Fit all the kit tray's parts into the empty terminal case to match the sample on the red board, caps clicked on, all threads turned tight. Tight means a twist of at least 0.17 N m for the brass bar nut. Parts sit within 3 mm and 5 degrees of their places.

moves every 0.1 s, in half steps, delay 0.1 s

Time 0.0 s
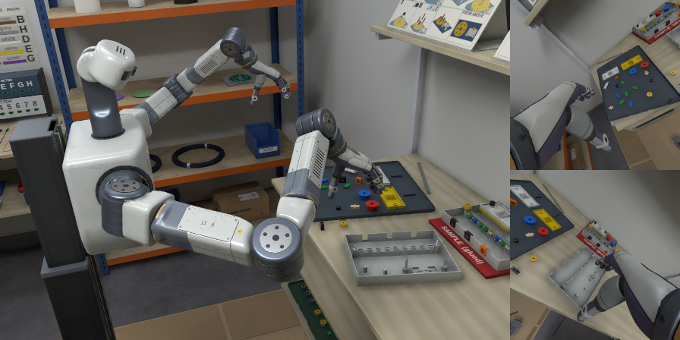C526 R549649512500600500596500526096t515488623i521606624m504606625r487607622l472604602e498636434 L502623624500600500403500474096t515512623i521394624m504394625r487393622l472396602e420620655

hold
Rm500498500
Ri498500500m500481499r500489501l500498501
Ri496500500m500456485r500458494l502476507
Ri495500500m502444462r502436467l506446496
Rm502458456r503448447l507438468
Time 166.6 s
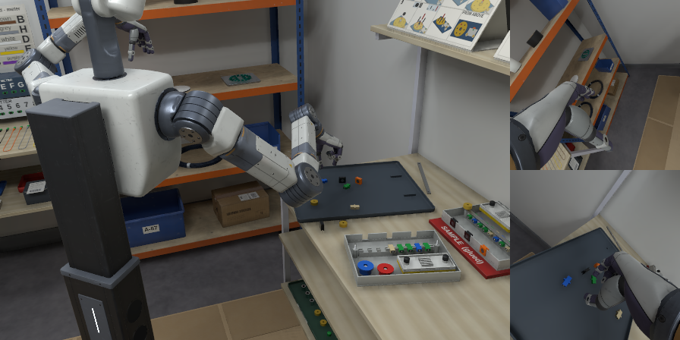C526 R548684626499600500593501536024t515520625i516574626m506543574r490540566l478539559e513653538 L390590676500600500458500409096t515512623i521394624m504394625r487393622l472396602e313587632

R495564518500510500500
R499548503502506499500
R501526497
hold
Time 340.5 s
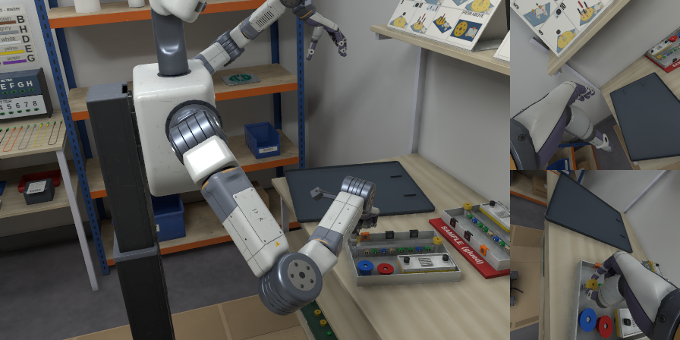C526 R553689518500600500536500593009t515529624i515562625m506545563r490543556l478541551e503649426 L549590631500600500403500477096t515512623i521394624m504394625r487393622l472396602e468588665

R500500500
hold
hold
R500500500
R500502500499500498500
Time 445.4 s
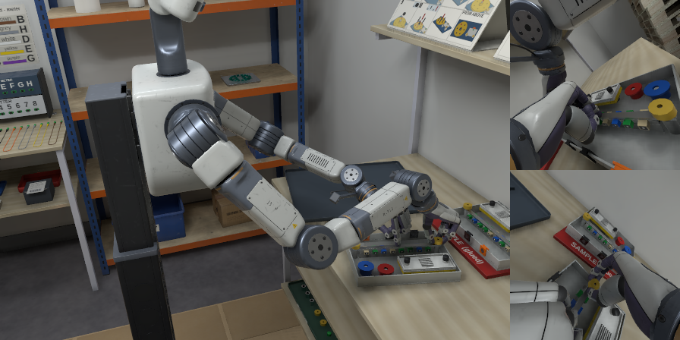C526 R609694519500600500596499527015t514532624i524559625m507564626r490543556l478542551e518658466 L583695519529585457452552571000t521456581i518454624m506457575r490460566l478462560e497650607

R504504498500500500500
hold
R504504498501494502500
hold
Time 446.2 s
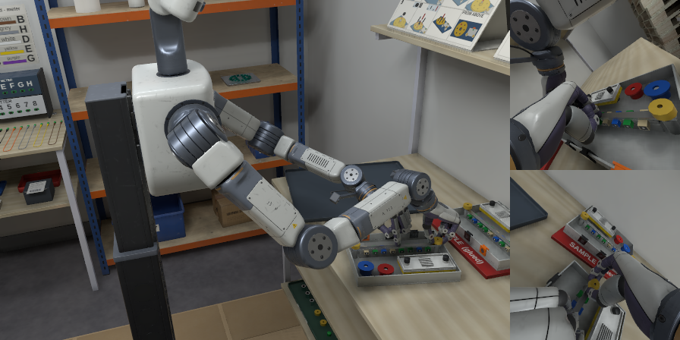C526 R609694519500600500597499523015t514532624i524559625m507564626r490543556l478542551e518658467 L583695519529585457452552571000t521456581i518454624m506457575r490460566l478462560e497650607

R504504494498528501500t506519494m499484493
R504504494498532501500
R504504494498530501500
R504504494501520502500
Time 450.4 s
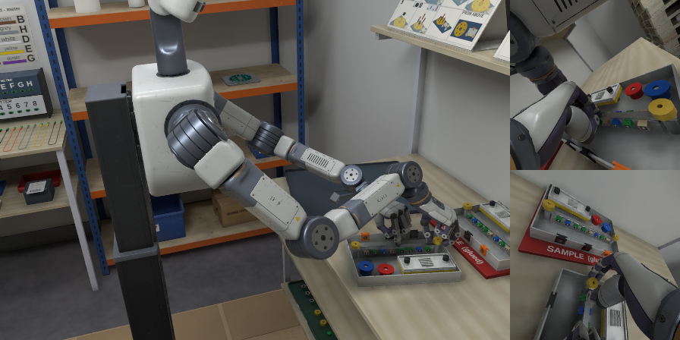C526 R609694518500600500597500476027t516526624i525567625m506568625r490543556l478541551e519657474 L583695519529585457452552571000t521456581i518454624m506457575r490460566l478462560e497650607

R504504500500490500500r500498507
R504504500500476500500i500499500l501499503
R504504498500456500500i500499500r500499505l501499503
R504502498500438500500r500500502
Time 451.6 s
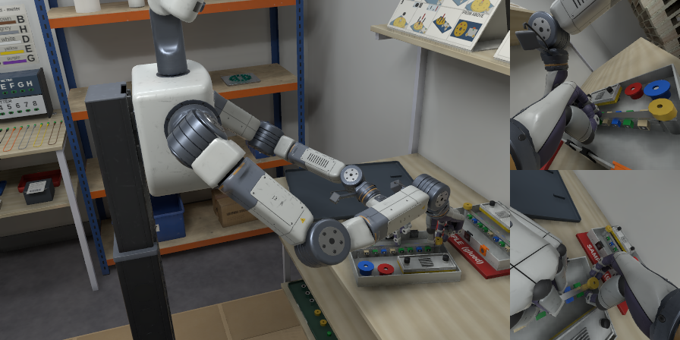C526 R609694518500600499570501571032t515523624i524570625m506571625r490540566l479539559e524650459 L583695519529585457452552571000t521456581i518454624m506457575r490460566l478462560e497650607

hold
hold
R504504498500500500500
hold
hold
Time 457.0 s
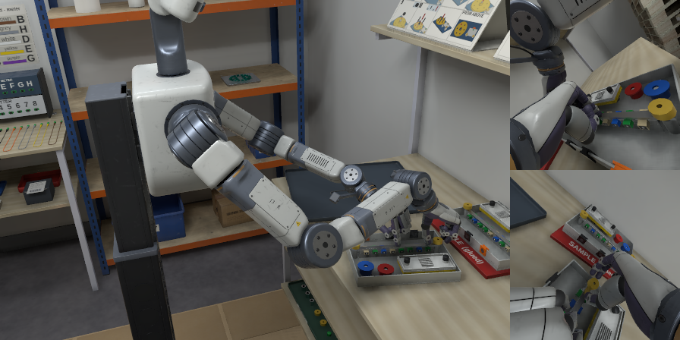C526 R609694518500600500597500524052t515513624i524581626m506581625r490540566l478540559e520656464 L582695519529586458452551571000t521456581i518455624m506457575r490460566l478462560e497649609

R502484499 L486484508
R497470499t500498500 L487468506
R492454497t499505501 L490452502i499497502
R488434497 L486436502i498493503e519448540
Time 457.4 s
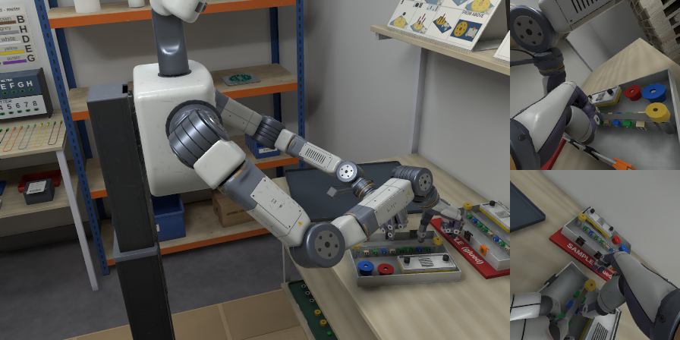C526 R609690518500600500597500524075t516499624i524589625m506589625r490540566l478540559e520655463 L580691520528586458451550571000t521457581i519463620m506457575r490460566l478462560e498646613

R484412494 L475422507i498493503e512448549
R484400489 L452416510i499494502e492470556
R487400484t500501500 L426424515
R491412480 L412438518
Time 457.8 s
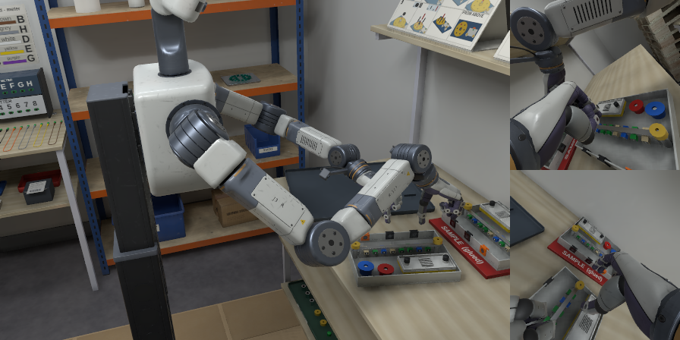C526 R606672517500600500597500523071t515504625i524589625m506589625r490540566l478540559e522652461 L573676522528587459452550572000t521456581i518454624m506457575r490460566l478462560e500638622

R495434483 L413448520i500501500
R497458488 L427460517
L444472511i500500501
R501496497 L464484507i500498501
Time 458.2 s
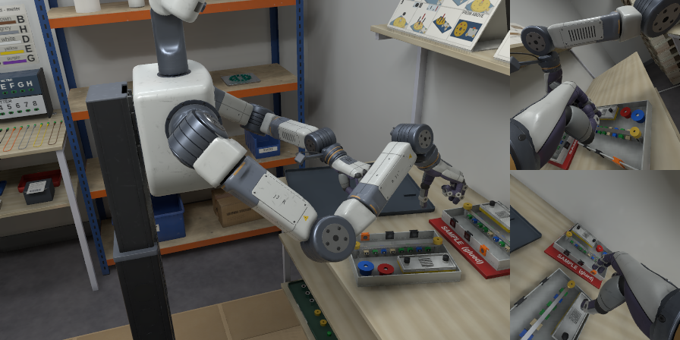C526 R605660514500600500597500524070t515504625i524589625m506589625r490540566l478540559e525648458 L558666525529586459451550571000t521456581i517454624m506457575r490460566l478462560e490642632

hold
hold
hold
hold
L500500500
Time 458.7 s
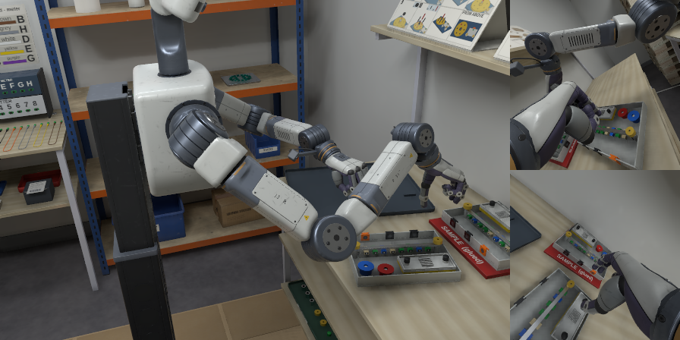C526 R605660514500600500597500524070t515504625i524589625m506589625r490540566l478540559e526648458 L554664526528587458451550572000t521456581i517452625m506457575r490460566l478462560e488643634

hold
R497500499
R497498499 L500500500
hold
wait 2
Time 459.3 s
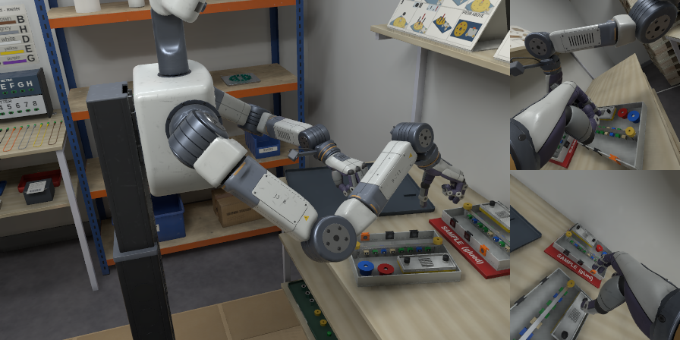C526 R605660514500600500597500524070t515504625i524589625m506589625r490540566l478540559e526648458 L554664526528587458451550572000t521456581i517452625m506457575r490460566l478462560e488643634

hold
hold
hold
hold
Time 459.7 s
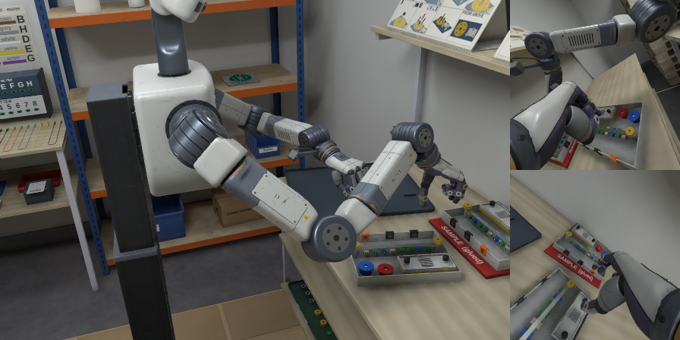C526 R605660514500600500597500524070t515504625i524589625m506589625r490540566l478540559e526648458 L554664526528586458451550572000t521456581i517452625m506457575r490460566l478462560e488643634

hold
hold
hold
hold
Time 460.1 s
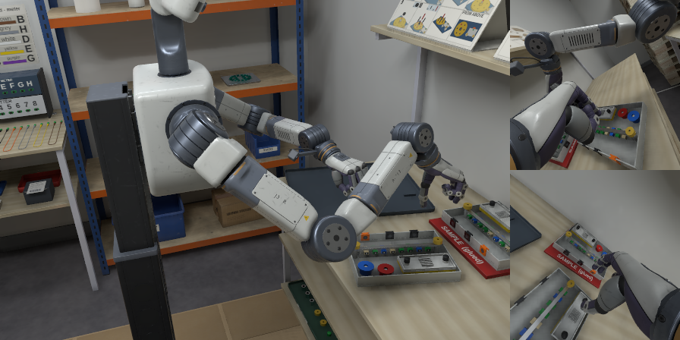C526 R605660514500600500597500524070t515504625i524589625m506589625r490540566l478540559e526648458 L554664526528586458451550572000t521456581i517452625m506457575r490460566l478462560e488643634

done
